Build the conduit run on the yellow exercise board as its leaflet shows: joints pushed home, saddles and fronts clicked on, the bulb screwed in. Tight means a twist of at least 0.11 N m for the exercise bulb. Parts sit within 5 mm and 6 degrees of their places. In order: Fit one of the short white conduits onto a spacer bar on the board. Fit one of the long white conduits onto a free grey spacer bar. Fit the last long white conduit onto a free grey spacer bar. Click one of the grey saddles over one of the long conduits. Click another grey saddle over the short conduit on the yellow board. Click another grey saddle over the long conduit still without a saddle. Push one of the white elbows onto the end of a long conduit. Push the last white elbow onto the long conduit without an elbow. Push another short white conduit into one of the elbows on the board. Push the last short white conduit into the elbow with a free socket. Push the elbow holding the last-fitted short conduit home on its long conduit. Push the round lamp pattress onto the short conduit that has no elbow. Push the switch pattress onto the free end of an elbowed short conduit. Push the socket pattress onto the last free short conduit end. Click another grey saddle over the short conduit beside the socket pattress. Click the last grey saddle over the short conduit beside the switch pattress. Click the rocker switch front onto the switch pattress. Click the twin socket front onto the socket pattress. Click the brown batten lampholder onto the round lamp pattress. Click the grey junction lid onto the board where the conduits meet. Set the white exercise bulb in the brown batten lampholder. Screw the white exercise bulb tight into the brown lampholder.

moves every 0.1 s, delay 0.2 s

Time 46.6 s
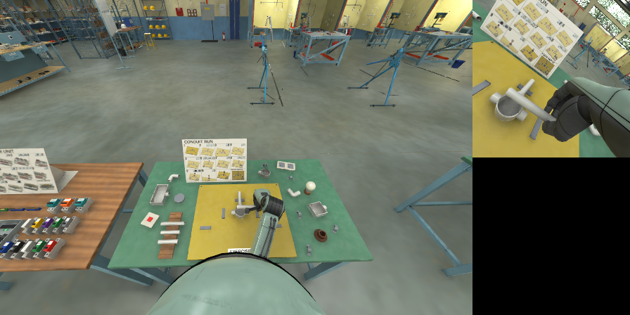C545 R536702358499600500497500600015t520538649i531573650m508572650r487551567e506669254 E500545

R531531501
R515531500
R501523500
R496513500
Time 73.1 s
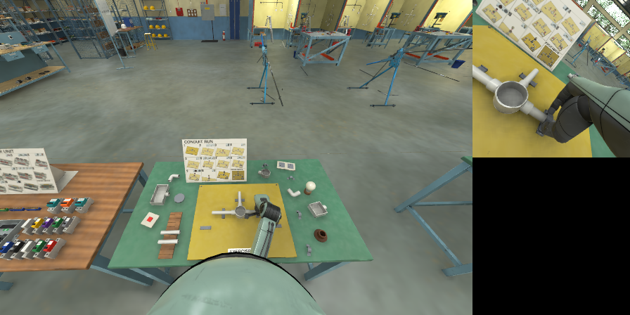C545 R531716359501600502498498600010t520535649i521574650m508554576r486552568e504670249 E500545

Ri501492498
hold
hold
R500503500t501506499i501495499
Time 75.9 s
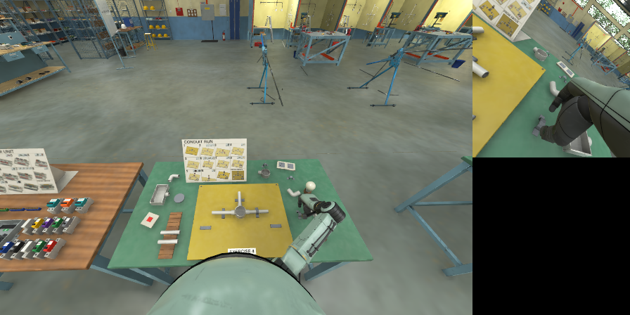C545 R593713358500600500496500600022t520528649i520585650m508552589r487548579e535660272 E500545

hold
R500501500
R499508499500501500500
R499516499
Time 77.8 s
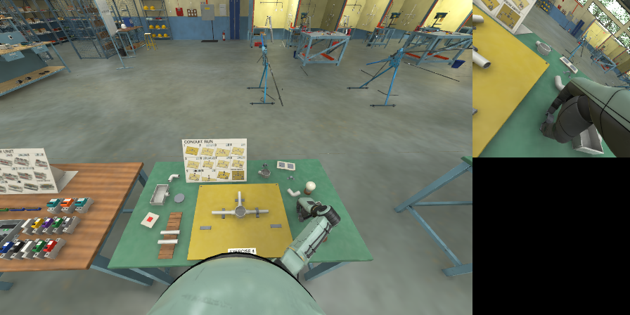C545 R593721357500600500498500600011t519535649i521578650m508552589r487548579e534660271 E500545

Rt501506498i501494498m500500498r500500498
Rt501511497i502490497m500500496r500500496
Ri502490497
Rt501511497i502489497m500500496r500500496
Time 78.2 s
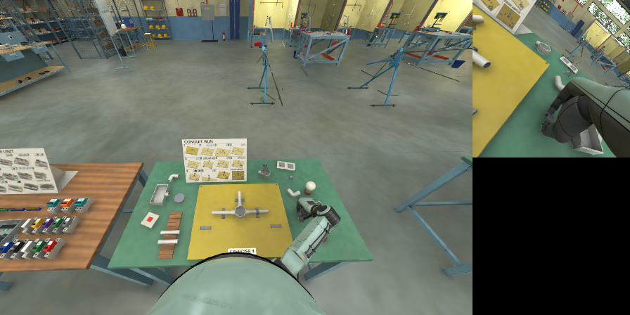C545 R593721357500600500498500600010t519536648i521576650m508553587r487549577e534660271 E500545

Rt501511497i501489497m500500496r500500497
R500499500m500500496r500500497
R500496500m500500496r500501497
R500489500500501500500
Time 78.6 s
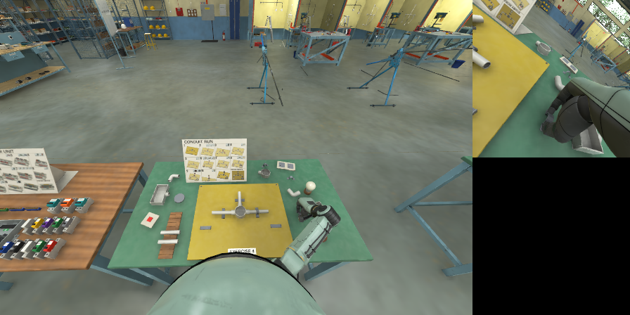C545 R593721357500600500498500600009t519536648i521576650m508553582r487549573e534660271 E500545

R500481500500503500500m500500496r500501497
R498469501500510500500
R493460502500517500500m500501497r500501497
R479466505500522500500
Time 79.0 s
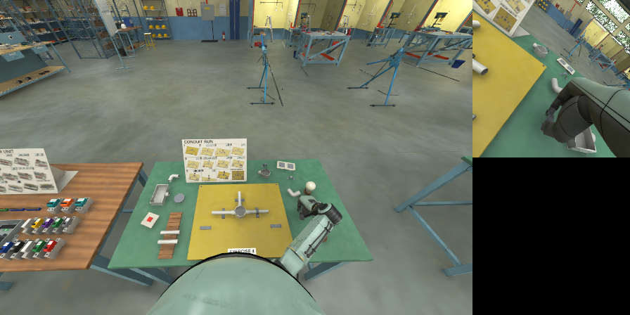C545 R593712358500600500505500600009t519536648i521576650m508553578r487550570e532661270 E500545

R464478509500524500500
R455487511500523500500m500500499r500501499
R452492512500522500500
R451496513500522500500
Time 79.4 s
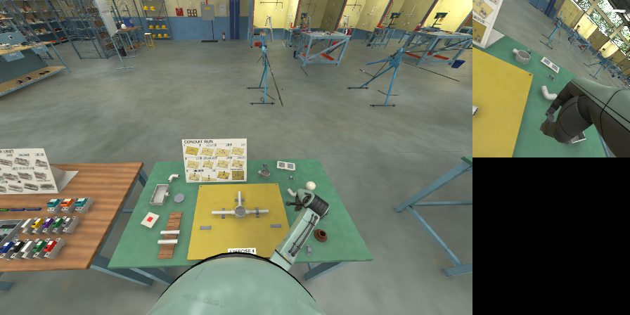C545 R579701361500600501539499592009t519537648i521576650m508554576r487551568e520666266 E500545

R450499513500522500500
R449500513500521500500
R449500513500520500500
R449500513500520501500
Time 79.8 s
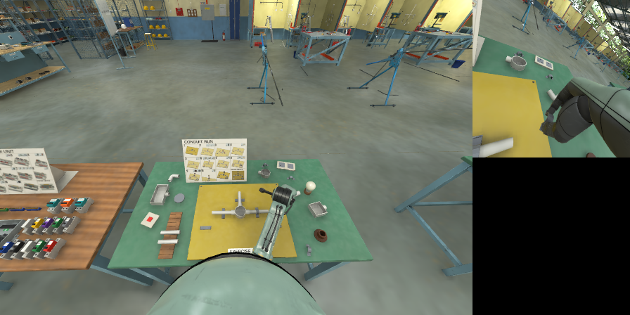C545 R557700366501600501567499574009t519537648i521576650m508554576r487551567e509667264 E500545

R448500514499521501500
R447501514499522501500
R445501515500523501500
R442501516499525501500
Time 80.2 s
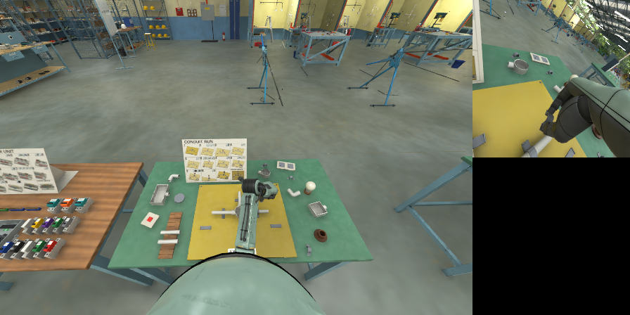C545 R534700372501600501587499549009t519537648i521576650m508554576r487551567e503666270 E500545

R444503515499525501500
R452508513499522501500
R466512509499518501500
R483513505499512501500
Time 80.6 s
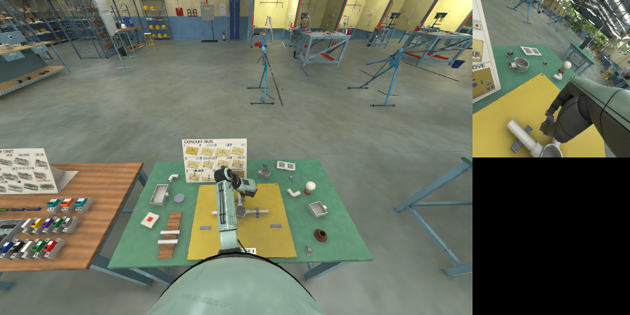C545 R511701377501600501599499514009t519537648i521576650m508554576r487551567e494661285 E500545

R495511501499506501500
R500506500
hold
hold
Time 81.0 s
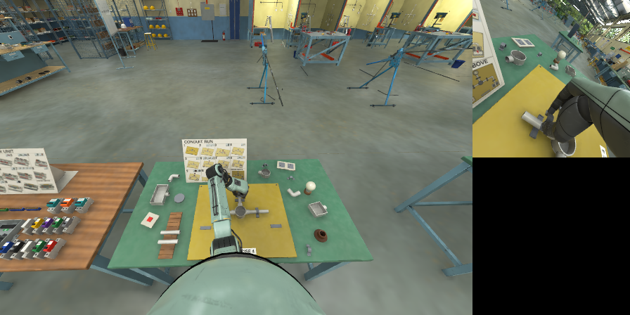C545 R506706379501600500600499502009t519537648i521576650m508554576r487551567e491658290 E500545

R500507500500500501500
R500515501
R500519500
R500518500500501500500
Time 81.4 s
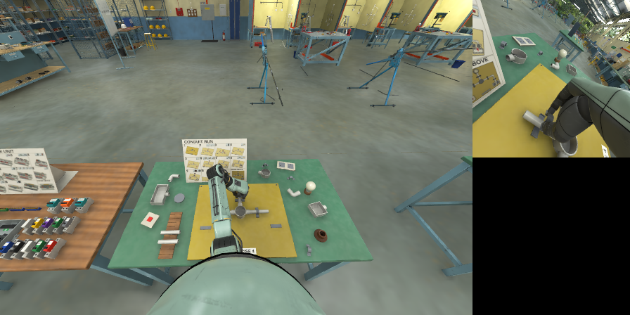C545 R506709379500600499600500502009t519537648i521576650m508554576r487551567e492658290 E500545

R499515500
R499511501
R500509500
R501507500
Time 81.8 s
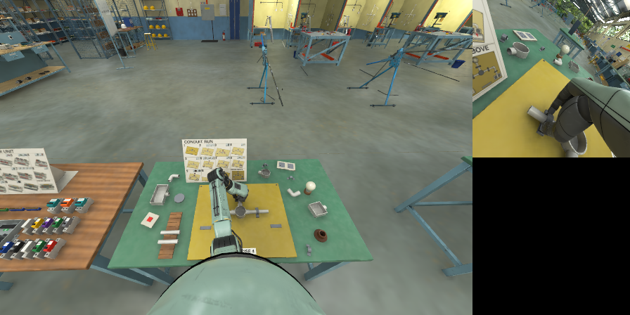C545 R506716379500600499600500501009t519537648i521576650m508554576r487551567e492658290 E500545

R500506499
R500505500
hold
hold
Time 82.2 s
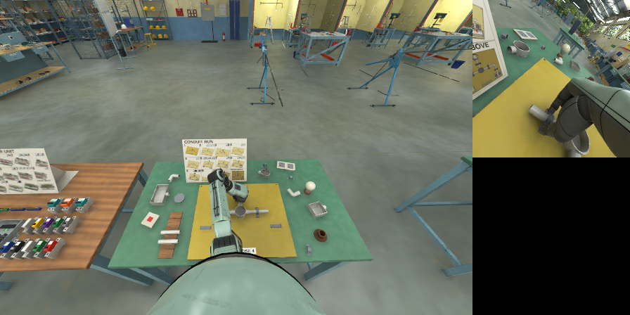C545 R506717380500600500600500501009t519537648i521576650m508554576r487551567e492658291 E500545

R500503500t501505499i501494499
R500501500t501500500i500500501
R500501500t500499500i500501500
R500500500
Rt500499500i500501499
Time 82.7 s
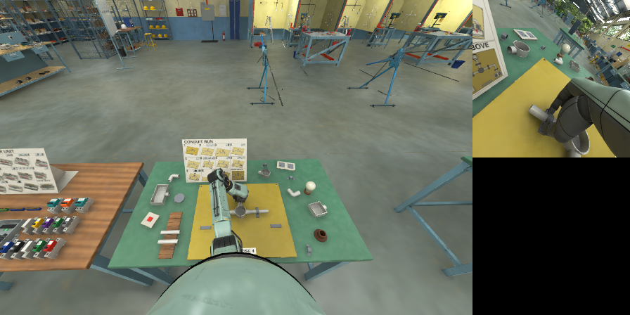C545 R506717379500600500600500501011t519535648i521577651m508554576r487551567e492658290 E500545

R500498500t500499500
R500491500t500495500i499505500m500500501r500500501
R500481500t501493500i499507500m500499506r500498506
R500469500500498500500i499506500m500498509r500497508
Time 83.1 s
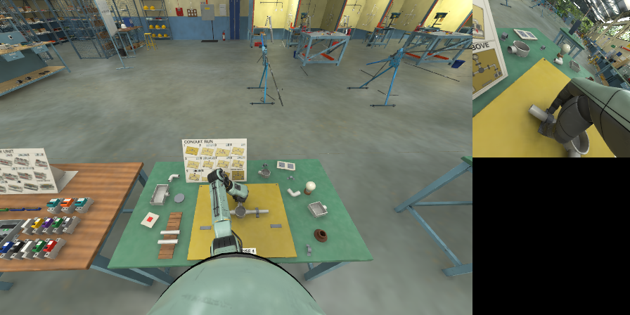C545 R506716379500600499600500501012t519534648i521578650m508554576r487551567e492658290 E500545

R502461501500495500500m500498509r500497508
R514463506500492500500m499500507r500499506
R528471513500491500500m500500503r500500504
R539483518500491501500m500500503r500500503
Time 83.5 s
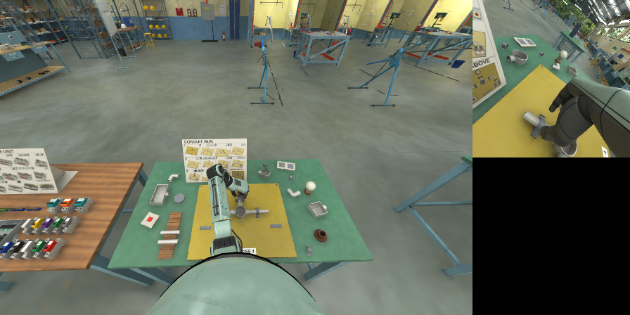C545 R507702380500600500600500507021t519528648i520585650m508551585r487548576e493658290 E500545

R544493521500491500500m500501502r500500502
R546500521500492500500
R546503521500493500500m500501501
R546503521501492500500
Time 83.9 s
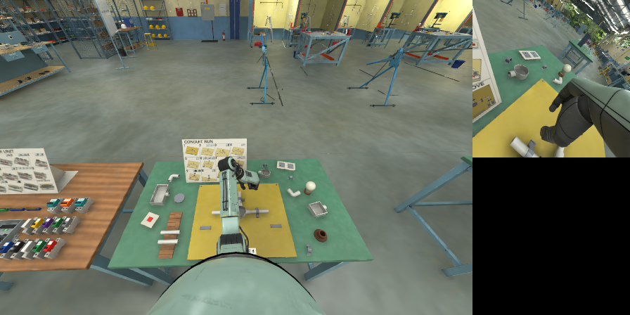C545 R523695388499600499598501521022t519527648i520585650m508552588r487548579e500656294 E500545

R545504520501492499500m500500501
R543504520502493499500
R539504518502494500500
R529503513501496500500
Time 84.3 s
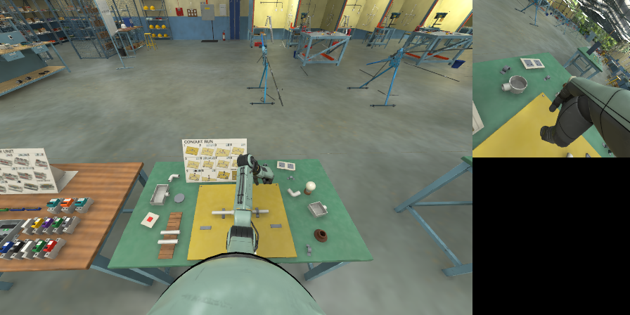C545 R544697397499600499595501532022t519527648i520585650m508552589r487548580e508652300 E500545

R519503508501497499500
R509502504
hold
hold
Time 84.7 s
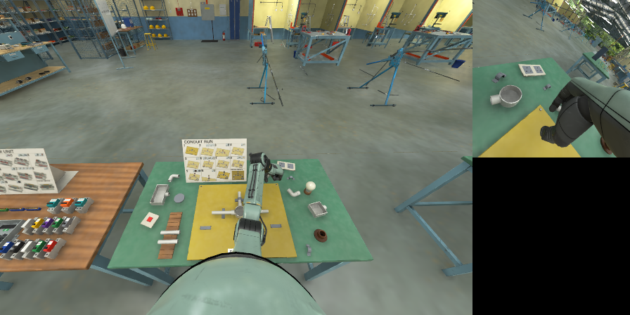C545 R555698402499600500593501538022t519527648i520585650m508552589r487548580e513650303 E500545

hold
hold
B501500500
B507500500
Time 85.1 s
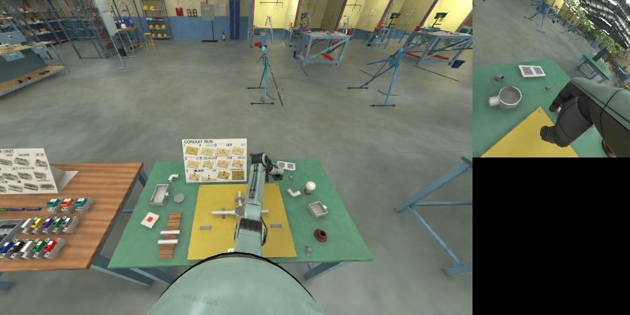C545 R555698403500600500593500538022t519527648i520585650m508552589r487548580e513650303 E500545

B517500500
B529500500
B540500500
B548500500
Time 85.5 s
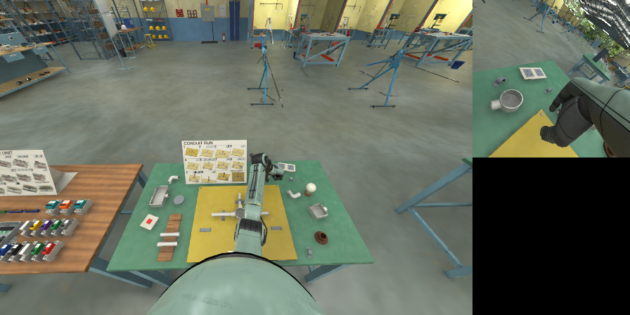C545 R555698403500600501593500538022t519527648i520585650m508552589r487548580e513650304 E500545

B553500501
B555500501
B553500500
B549500500
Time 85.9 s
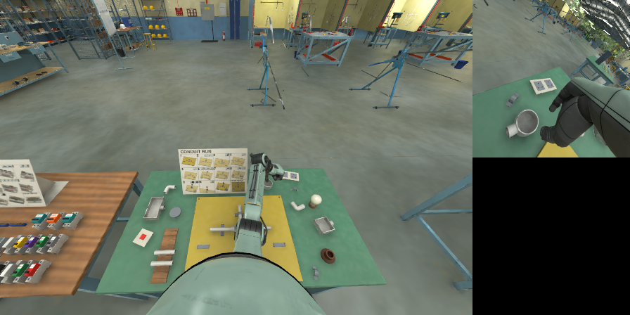C545 R555698402500600500593500538022t519527648i520585650m508552589r487548580e513650302 E500545

B542500500
B532500500
B520500500
B509500500
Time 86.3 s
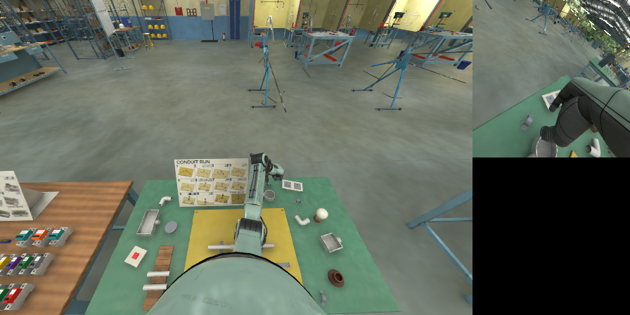C545 R555699402500600500593500537022t519527648i520585650m508552589r487548580e513650301 E500545

hold
hold
hold
hold
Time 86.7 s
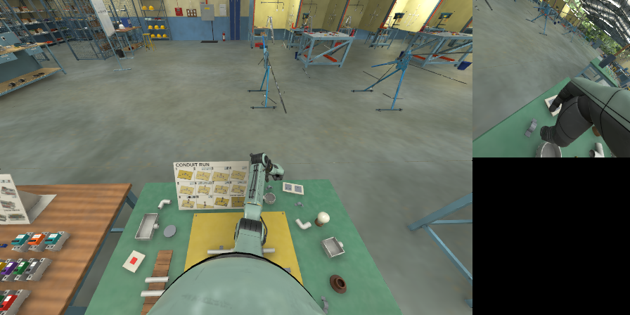C545 R555698403500600500593500537022t519527648i520585650m508552589r487548580e513650303 E500545

hold
hold
hold
R500507500
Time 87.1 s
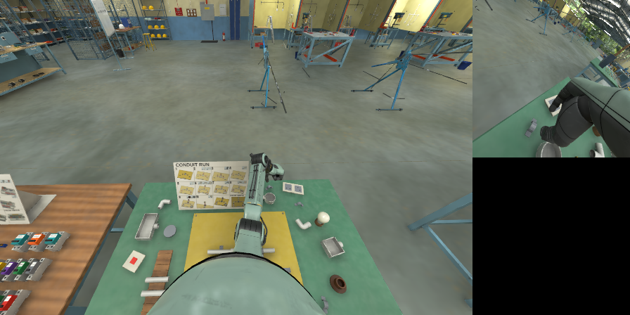C545 R555698402500600500593500538022t519527648i520585650m508552589r487548580e513650302 E500545

R500517502
R501525502
R501529502
R500525501
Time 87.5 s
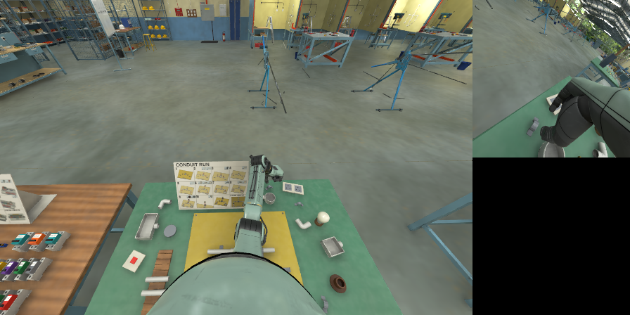C545 R555705403500600500593500538022t519527648i520585650m508552589r487548580e513650303 E500545

R500517500
R500508500
hold
R500500500
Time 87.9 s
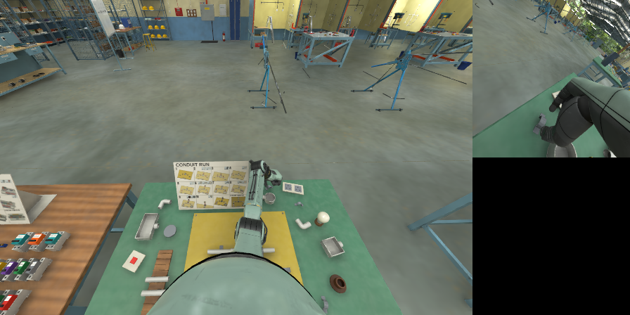C545 R555713403500600500593500537022t519527648i520585650m508552589r487548580e513649304 E500545

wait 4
R500500499
hold
hold
hold
R501508502
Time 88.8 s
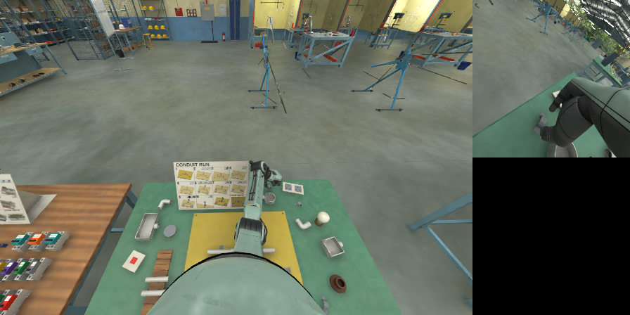C545 R555713403500600500593500538022t519527648i520585650m508552589r487548580e513650303 E500545

R502516504
R502517503
R501514501
R500508499
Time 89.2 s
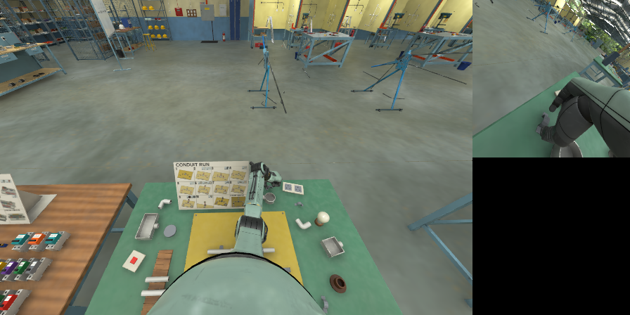C545 R556718404500600500593500538022t519527648i520585650m508552589r487548580e513648305 E500545

R500502500500500499500
hold
hold
Rt500501500i500499500
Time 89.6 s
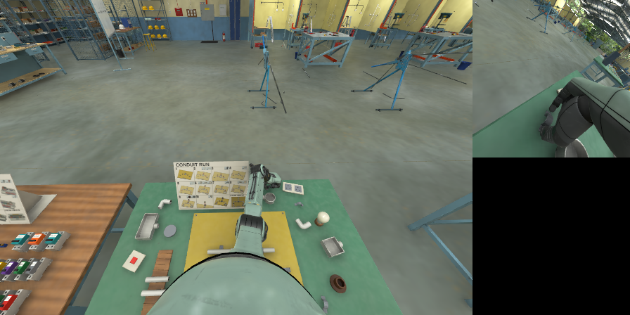C545 R556721404500600500593500538022t519527648i520585650m508552589r487548580e513648306 E500545

Rt500504500i500496500
hold
Rt500504500i501496500
Rt500503500i501496500
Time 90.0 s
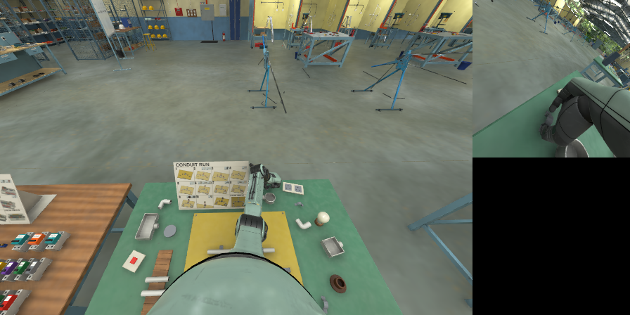C545 R556721404501600500593499538018t520530648i520583650m508552589r487548580e513648306 E500545

Rt500503500i501496500
Rt500503500i500496500
Rt500503500i500496500
Rt500503500i500496500
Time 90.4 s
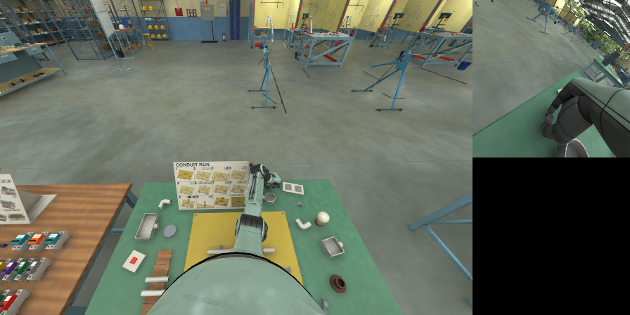C545 R556721404501600500593499538012t520534648i521578650m508552590r487548580e513648306 E500545

Rt500499500i499500500
Rt500503499i500496499m500500499r500500499
Rt500508498i501492498m500500496r500500497
Rt501511497i502489497r500500496
Rm500500496
Rt501511497m500500496r500500496
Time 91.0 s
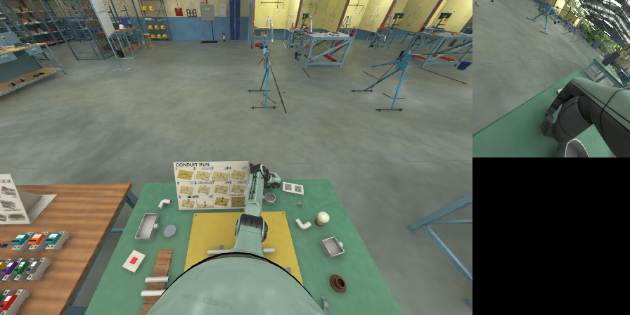C545 R556721404501600500593499538009t520535648i521575650m508552587r487548578e513648306 E500545

R500499500i501490497m500500496
R500496500t501510498m500500496r500500497
R500488499500499500500m500500496r500501497
R500479499500498500500
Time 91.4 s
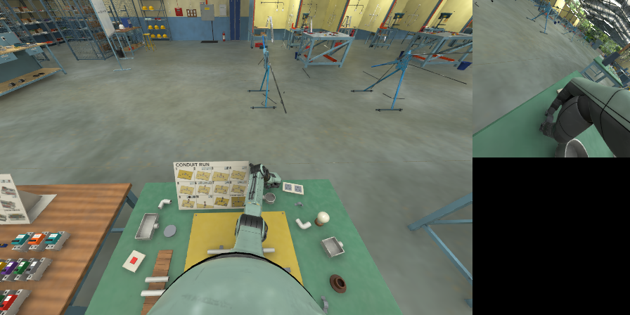C545 R556720404501600500593499538009t520536648i521575650m508552582r487548573e513648306 E500545

R500466500500494501500m500500496r500501497
R499455500499490501500
R496451496499487500500m500501497r500501497
R493452491500486500500
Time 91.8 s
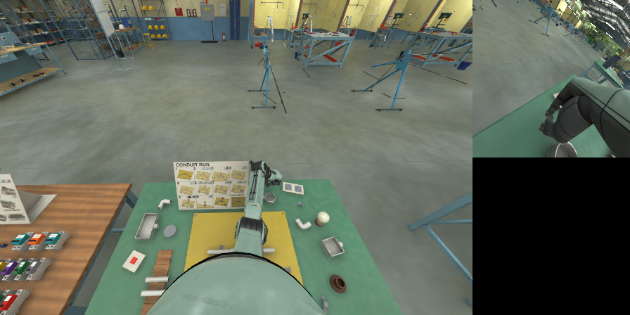C545 R556708404500600500590500544009t520536648i521575650m508553578r487549570e513650302 E500545

R487458485500485500500
R479469476499485500500m500501500r500502499
R473478469499485500500
R466486462499484501500
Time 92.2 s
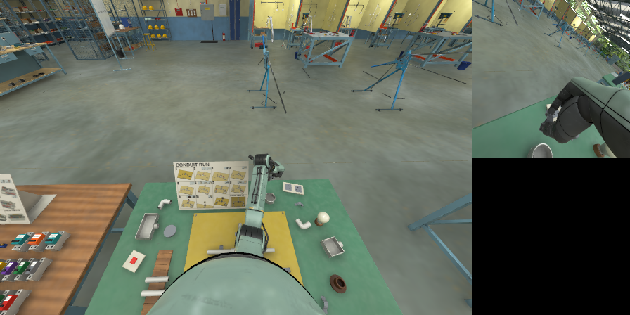C545 R552689399501600501578499562009t520536648i521575650m509554576r487550568e512656294 E500545

R460492456499484501500
R456497452499484501500
R454500453499484501500
R452501456499484501500
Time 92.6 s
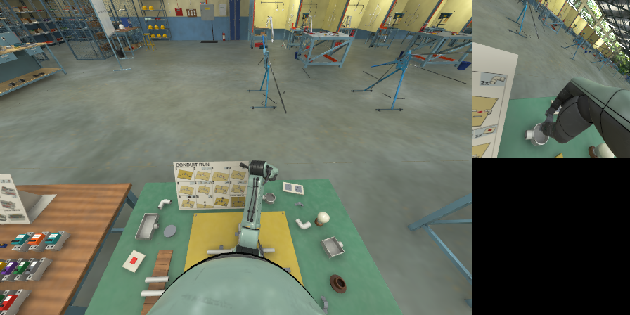C545 R536683381501600501562499579010t520536648i521575650m509554576r487552567e506664275 E500545

R448501460499483501500
R443501468499483501500
R440502476499483501500
R438507486499482501500
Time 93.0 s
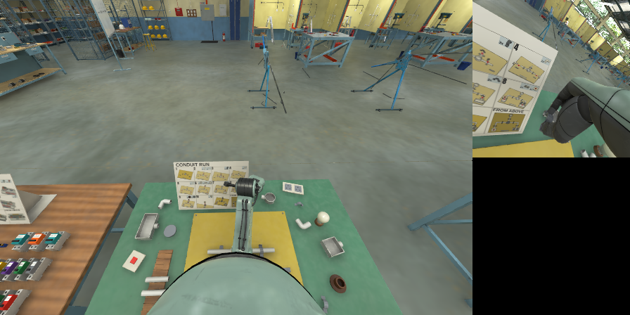C545 R515683363501600501541498591009t520536648i521575650m509554576r487552567e502669257 E500545

R438515494499482501500
R451528498499482501500
R468539500499483501500
R483538500500487502500
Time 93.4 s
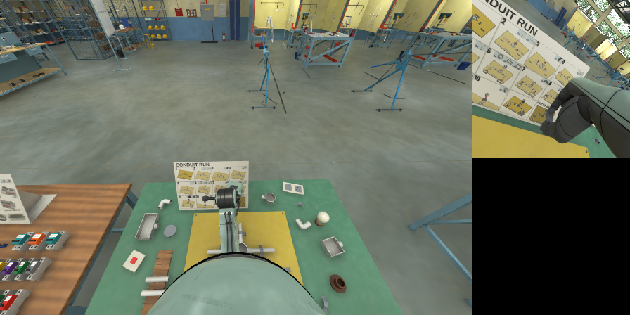C545 R489687357502600501515499599009t520536648i521575650m509554576r487552567e500670250 E500545

R494528499500492502500
R498516500500496501500
hold
hold
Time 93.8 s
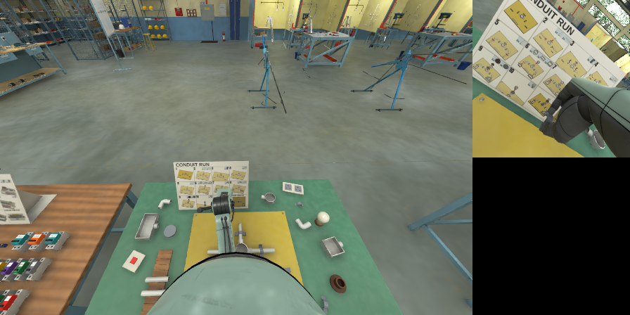C545 R482701357501600500498500600009t520536648i521575650m509554576r487552567e501670246 E500545

hold
hold
B496500500
B486500500
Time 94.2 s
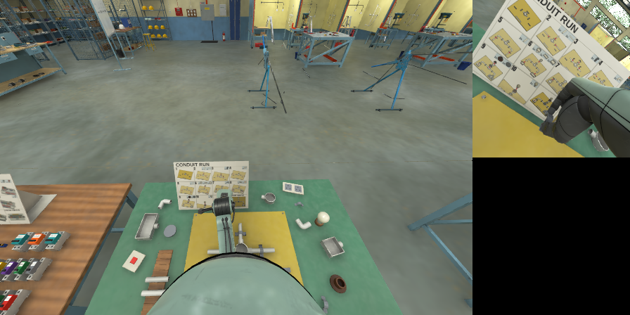C545 R482702357500600500498500600009t520536648i521575650m509554576r487552567e501670246 E500545

R500500498 B474500500
B464500500
B455500500
R500498498501500500500 B449500501
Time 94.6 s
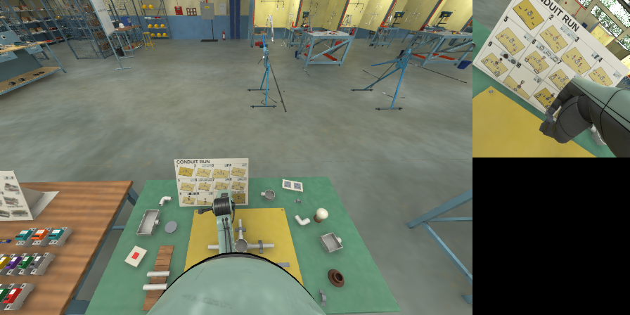C545 R482702356500600500498500600009t520536648i521575650m509554576r487552567e501670245 E500545

B446500501
B446500500
B449500500
B455500500
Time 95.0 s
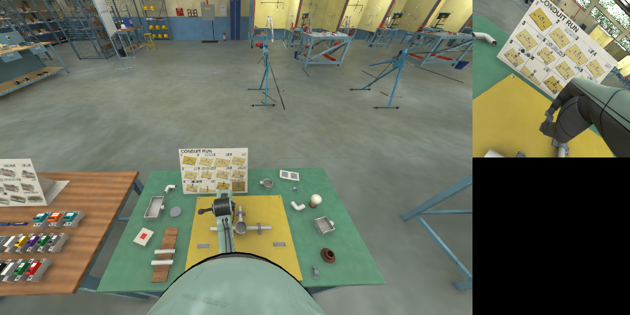C545 R482702357500600501498499600009t520536648i521575650m509554576r487552567e501670245 E500545

B464500500
B474500500
B486500500
hold
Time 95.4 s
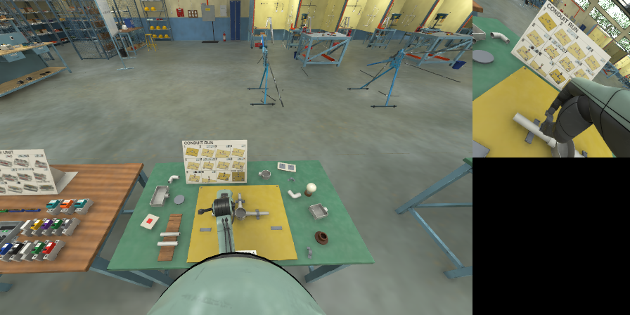C545 R482701358500600501498499600009t520536648i521575650m509554576r487552567e501670246 E500545

hold
hold
hold
hold
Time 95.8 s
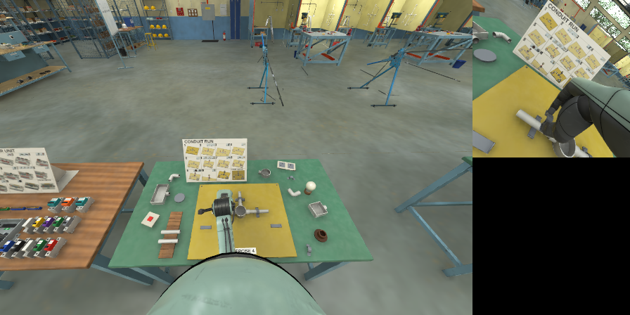C545 R482702357500600501498499600009t520536648i521575650m509554576r487552567e501670245 E500545

hold
hold
hold
R500504502
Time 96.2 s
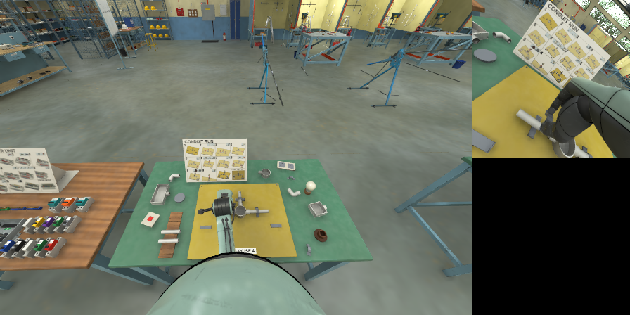C545 R482702357500600501498499600009t520536648i521575650m509554576r487552567e501670245 E500545

R500507503
R500508502
R500508501
R500506500
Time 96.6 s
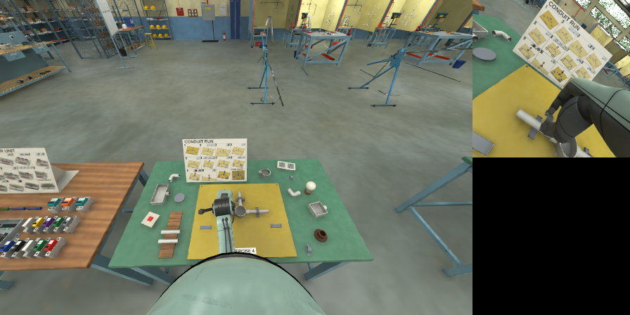C545 R482704358500600501498499600009t520536648i521575650m509554576r487552567e501670246 E500545

hold
hold
hold
R500507500
R500515499
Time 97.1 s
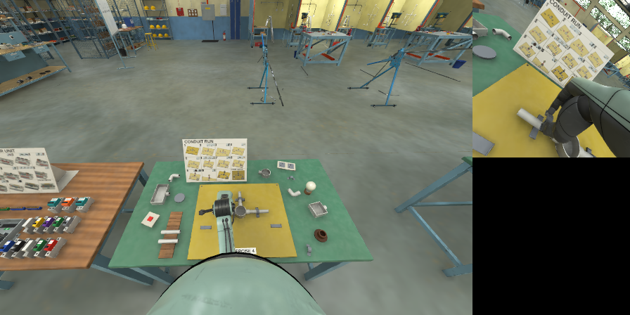C545 R482706358500600501498499600009t520536648i521575650m509554576r487552567e501670245 E500545

R500518499
R499517499t502511497
R500515499
R500512500
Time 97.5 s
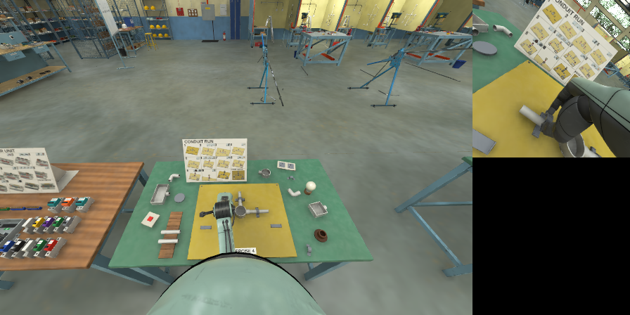C545 R482712358500600500498500600009t520536648i521575650m509554576r487552567e501670244 E500545

R500510500
R500508500
R500506500500500499500
hold
